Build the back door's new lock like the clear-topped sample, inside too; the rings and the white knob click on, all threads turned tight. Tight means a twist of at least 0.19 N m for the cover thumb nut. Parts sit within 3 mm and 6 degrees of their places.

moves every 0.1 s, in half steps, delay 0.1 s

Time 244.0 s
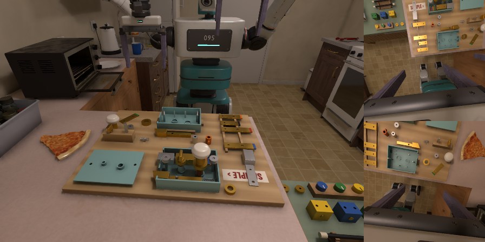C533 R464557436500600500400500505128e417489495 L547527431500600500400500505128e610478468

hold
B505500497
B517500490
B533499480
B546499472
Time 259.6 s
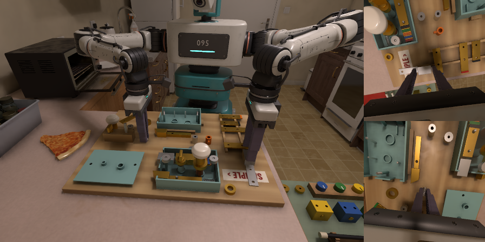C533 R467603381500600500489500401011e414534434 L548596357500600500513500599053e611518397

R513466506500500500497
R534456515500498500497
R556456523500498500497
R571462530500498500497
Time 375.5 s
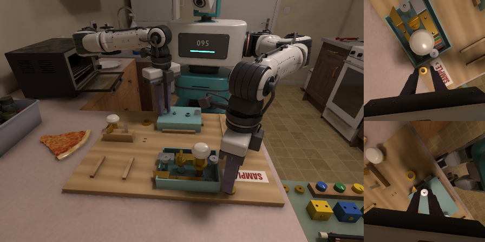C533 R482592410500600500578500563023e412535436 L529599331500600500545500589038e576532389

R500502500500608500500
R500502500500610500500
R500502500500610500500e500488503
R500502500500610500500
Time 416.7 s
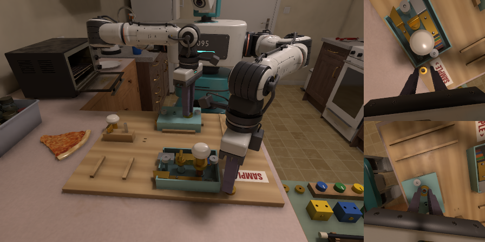C533 R504591406500600500453500412021e431525424 L529599331500600500545500589038e576532389

R436468471500486500497
R420474462500480500500
R414484460500478500500
R412490459499478502500
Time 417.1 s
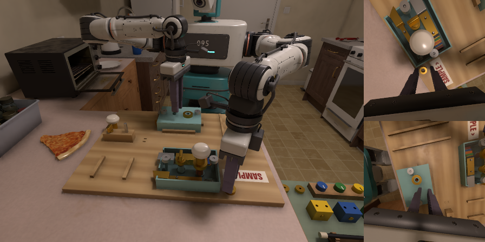C533 R492584401500600500462500408018e423523430 L529599331500600500545500589038e576532389

R411492458499480502500
R411496458499478502500e463506532
R409500459499478502500
R412502459500478500500
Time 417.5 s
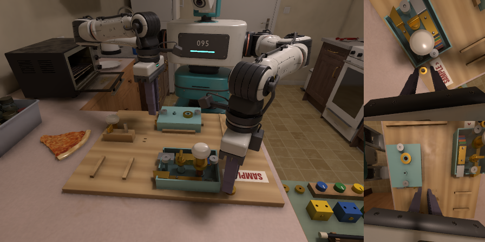C533 R473583392500600500477500403018e413526437 L529599331500600500545500589038e576532389

R417506460500480500500
R433512468499484502500
R454514480499488502500
R479508491
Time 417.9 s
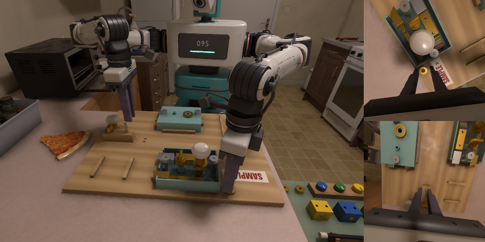C533 R455584383501600500492500400018e408529441 L529599330500600500545500589038e576532389

hold
R500500500
hold
R500500500502498501500
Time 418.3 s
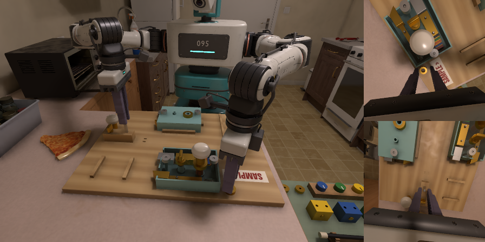C533 R452585382500600500494500400018e408530442 L529599331500600500545500589038e576532389

R500500500502488501500
R500502500500478500500
R500508500500484500500
R500516500500494500500
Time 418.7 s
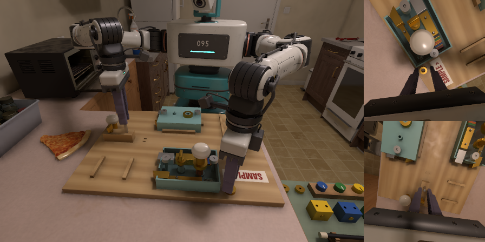C533 R452585382500600500504500400018e408530442 L529599331500600500545500589038e576532389

R500520500
R498520499e496500505
R500518500e497500503
R500516500
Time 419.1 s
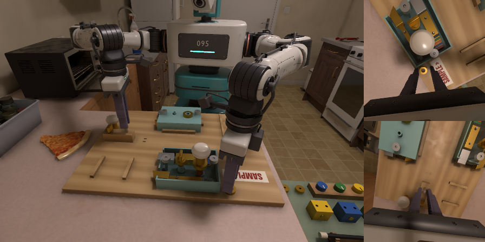C533 R452589382500600500506500400018e408531442 L529599331500600500545500589038e576532389

R500514500
R500512500
hold
R500502500
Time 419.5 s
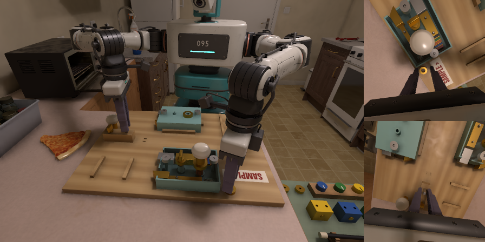C533 R452592382500600500506500400018e407532442 L529599331500600500545500589038e576532389

R500500500500500500482
hold
hold
hold
hold
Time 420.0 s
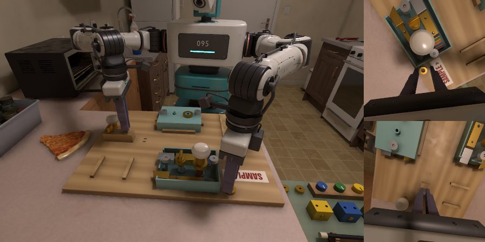C533 R452592382500600500505500400007e407532442 L529599331500600500545500589038e576532389

hold
hold
R500500500500500500500
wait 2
R500480500
R500458500
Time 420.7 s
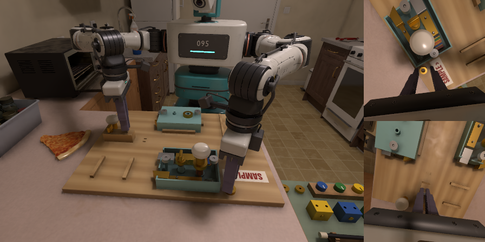C533 R452592382500600500505500400007e407532442 L529599331500600500545500589038e576532389

R502430501
R509416505
R542434519500502500500
R574464535500506500500e520474485
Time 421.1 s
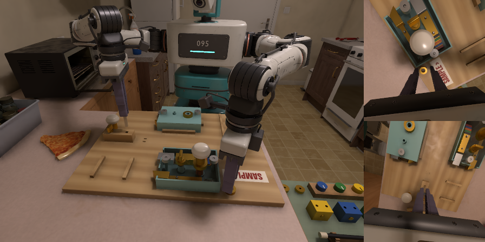C533 R454577383500600500505500400007e409527441 L529599331500600500545500589038e576532389

R589486542500506500500e527474480
R594496543500506500500
R594500543501506498500
R592504542501508498500
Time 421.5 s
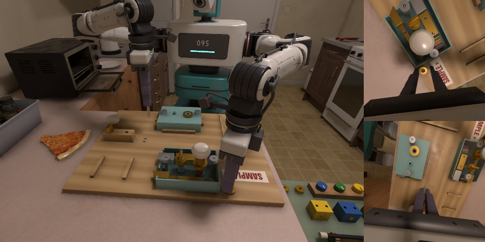C533 R473574392499600499501499400007e414522437 L529599331500600500545500589038e576532389

R592508542501508498500
R592510542500506500500
R588512541501506498500e550486471
R579514536501506498500
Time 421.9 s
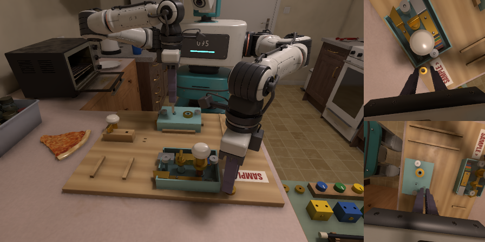C533 R493576401499600500495500400007e424520430 L529599331500600500545500589038e576532389

R557514526
R534514515
R515510507
hold
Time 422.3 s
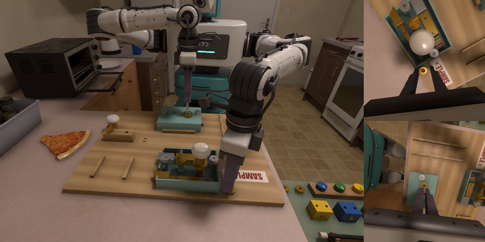C533 R504578406499600500493500400007e432518426 L529599331500600500545500589038e576532389

hold
hold
R500504500500502500500
R500508500
R500510500
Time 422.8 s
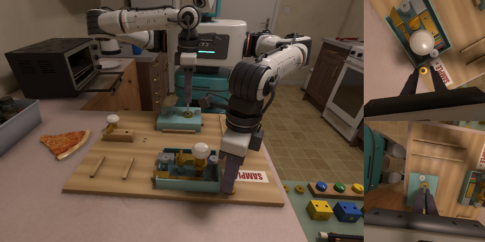C533 R504579406500600500493500400007e432519426 L529599331500600500545500589038e576532389

R500512500
R500516500
R500520500
R500522500
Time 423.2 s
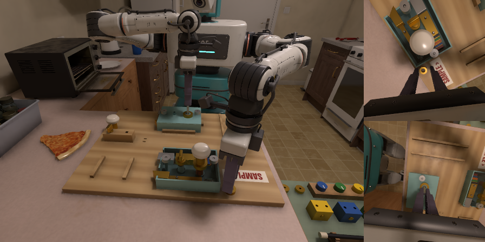C533 R504582406500600500492500400007e432520425 L529599331500600500545500589038e576532389

R500522500
R500522500
R500522500
R500520500
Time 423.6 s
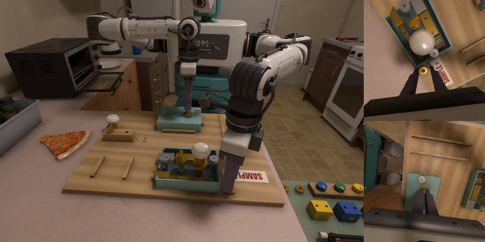C533 R504587406500600500492500400007e432523424 L529599331500600500545500589038e576532389

R500514500
R500508500
hold
hold
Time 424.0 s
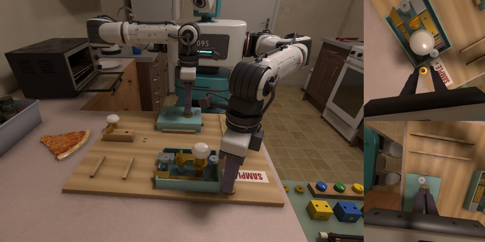C533 R504590406500600500492500400007e432525424 L529599331500600500545500589038e576532389

hold
R500500500500500500510 L501500496
R500500500500500500509 L503500490
L502506491
L500512497
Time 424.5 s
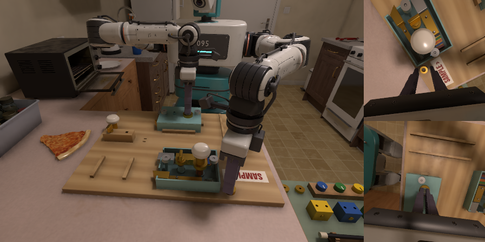C533 R504590406500600500492500400007e432525424 L529599330500600500545500589038e575533389

L500514500
L500514500
L500512500
L500510500
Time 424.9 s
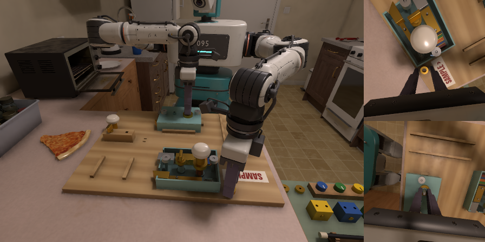C533 R504590406500600500492500400016e432525424 L529601329500600500545500589038e575534389

hold
L500502500
L500500500500500500461
hold
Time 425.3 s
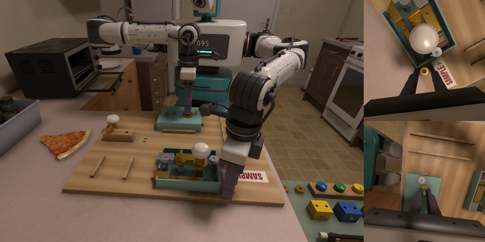C533 R504590406500600500492500400016e432525424 L529603329500600500545500589038e575535389

hold
hold
hold
hold
R500486500500500500523 L500480500
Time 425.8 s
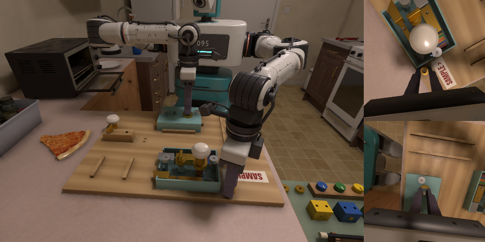C533 R504590406500600500492500400016e432525424 L529603329500600500545500589025e575535389

R496470499e496478507 L500458500
R475456492 L499430502
R449452484 L495410509e492452509
R422462472 L486404527e504446511
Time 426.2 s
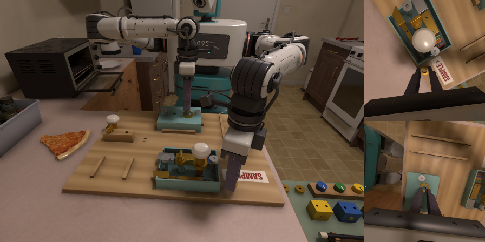C533 R502585406500600500492500400022e430521426 L529594329500600500545500589025e574531389

R404480465 L476412548500498500500e515448510
R397496465 L468434570e528456507
R396504463 L460456586503496500500e529466509
R396508463 L455476595e523476506
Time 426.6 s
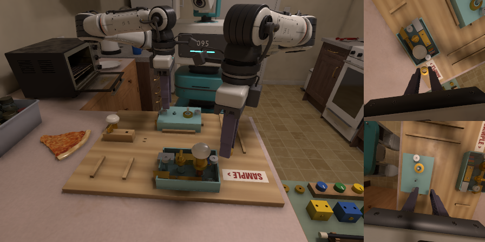C533 R483579399500600500492500400039e417522434 L525576339500600499544501590025e578520391

R396512463 L454492597503496500500e516484506
R396516463 L453504598e509488505
R397520465 L451510600502498501500
R401524466 L453516598502496501500
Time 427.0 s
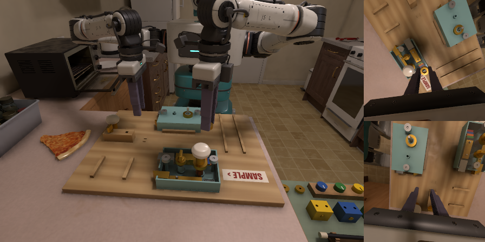C533 R460582391500600501492501400039e407526443 L515573360500600500542500591025e582515392

R410524468 L454520597
R432524475 L454524597503498500500e476494504
R456520484 L454528597503498500500e469492506
R478512492 L455532595500496500500
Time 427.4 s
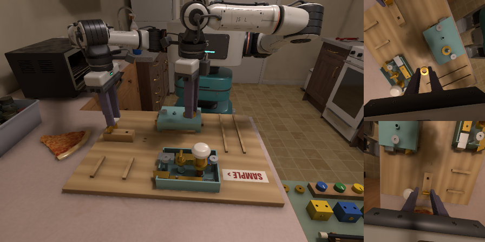C533 R441587384500600501492501400039e403531448 L505577381500600500540500592025e579514393

L455534592
L459534585502498501500
L465534574
L477528553502498501500
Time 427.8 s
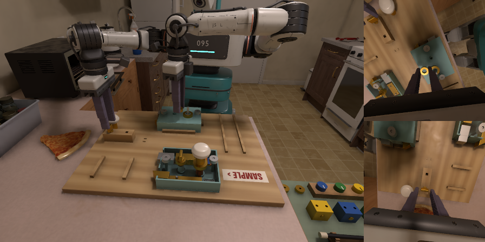C533 R438589383500600500492500400039e402531448 L495584401500600499537500593025e570514394

L486522533
L493512515
hold
hold
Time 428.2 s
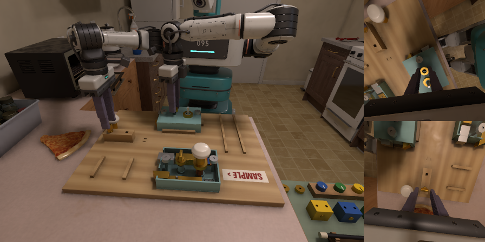C533 R438589383500600500492500400039e403531448 L492589410500600500537500593025e565516395

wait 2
L501504498
L501508498
L500508500
L500506500e499496502
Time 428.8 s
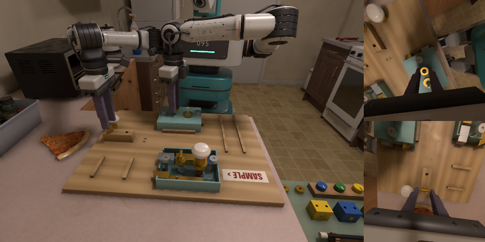C533 R438589383500600500492500400039e403531448 L492590409500600500537500593025e565516395

L500504500
L500502500
L500506500
L500508500
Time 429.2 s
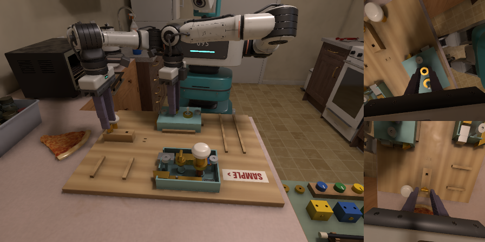C533 R438588383500600500492500400039e403531448 L492591409500600500537500593025e565516395

L500506500
hold
hold
hold
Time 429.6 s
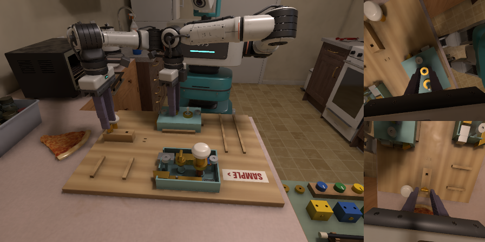C533 R438589383500600500492500400039e403531448 L492592409500600500537500593025e565516394

L500504500
L500508500500500500510
L500506500500500500508
L500502500
L500494500
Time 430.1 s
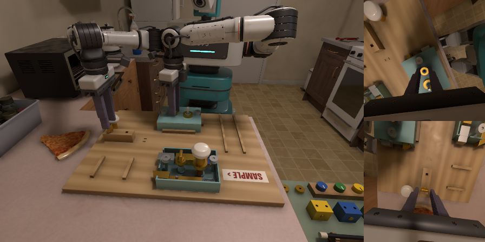C533 R438588383500600500492500400039e403531448 L492593409500600500537500593025e565517394

L500482500
L500482500
hold
L500498500
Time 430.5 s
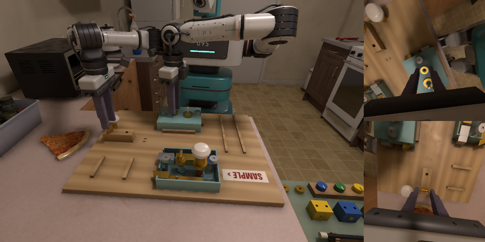C533 R438589383500600500492500400039e402531448 L492590409500600500537500593033e565516395

L500500500501500498481
hold
L500500500
hold
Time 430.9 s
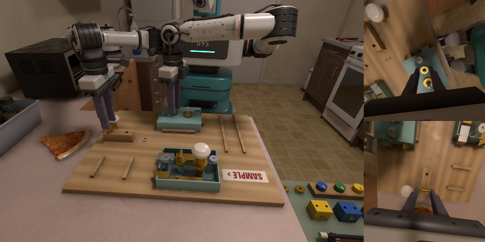C533 R438588383500600500492500400039e403531448 L492590409500600501537499593033e565516395

hold
hold
L500502500
L500508500
L500516500
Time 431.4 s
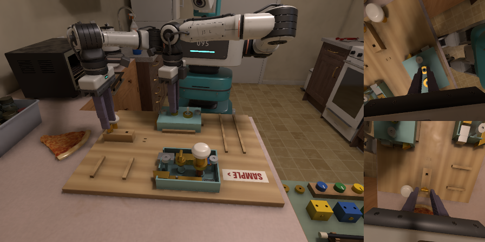C533 R438589383500600500492500400039e403531448 L492590409500600501537499593014e565516395

L500518500
L500522500
L500528500500500500500
L500532500
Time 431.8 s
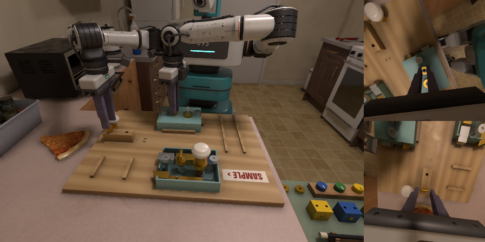C533 R439588384500600500492500400039e403531448 L492591409500600500536500593014e565517394

L500534500
L500530500
L500518500
L500506500e502496501
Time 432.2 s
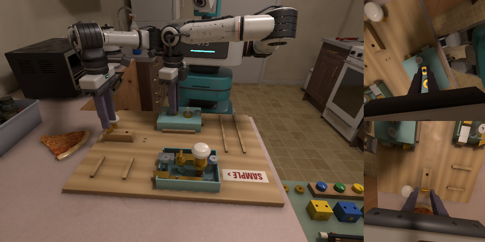C533 R439588384500600500492500400039e402531448 L492591409500600500536500593014e565517394

L500504500
hold
hold
hold
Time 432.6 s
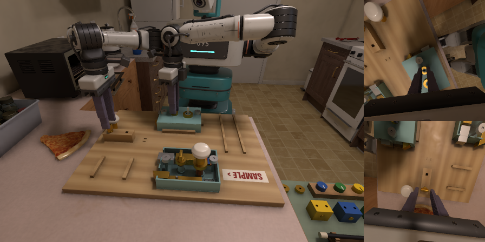C533 R438588383500600500492500400039e402531448 L492591409500600500536500593014e565516395

R498510499
R497518497
R497520497
R498520499
R500516500
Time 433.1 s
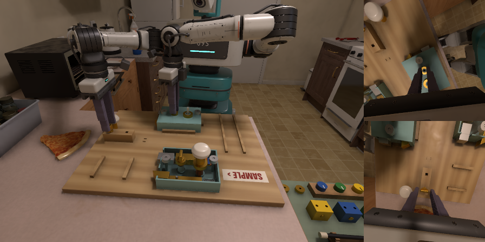C533 R438591383500600500492500400039e402533448 L492591409500600500536500593014e565516395

R500512500
hold
hold
R500500500498500499481
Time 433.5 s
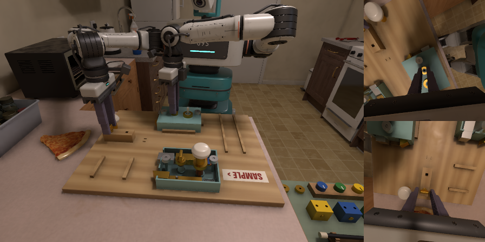C533 R438594383500600500492500400039e402534448 L492591409500600500536500593014e565516395

hold
hold
hold
hold
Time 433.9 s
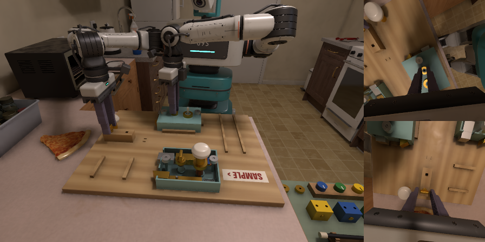C533 R438594383500600500492500400039e402534449 L492591409500600500536500593014e565516395

hold
hold
hold
R500482500500500500490 L503490500
R500458500 L510474498
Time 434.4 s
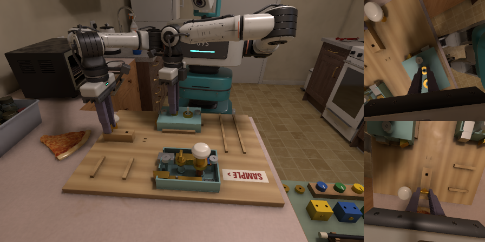C533 R438593383500600500492500400027e402534449 L492591409500600500536500593014e565516395

R503430500e508464496 L531456494
R512414505 L553452492
R543430520 L570460487
R575458538502500501500 L580474485e579486498
